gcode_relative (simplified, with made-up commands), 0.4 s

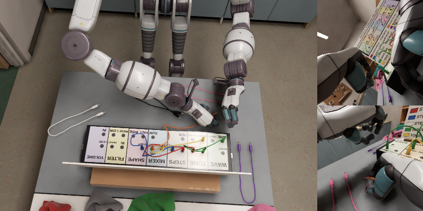R 535 251 -2, -32 53 -79, 85 52 1, 0, tips 27 42 132, 28 68 135, 9 54 92. L 634 310 129, 78 26 -57, -62 41 -67, 0, tips 24 -46 133, 27 -71 135, 9 -54 93. Base. Camera 1063 -10 1194, -43 0 -90, -5 100 3

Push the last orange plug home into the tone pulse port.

T1 G91 G1 X0.1 Y-0.3 Z10.9 A0.0 B0.0 C0.0 S0.5
T1 M100 (thumb) 0.0 1.0 -0.5
T1 M100 (index) 0.0 -1.1 -0.6
T1 M100 (middle) 0.0 -0.2 -4.9
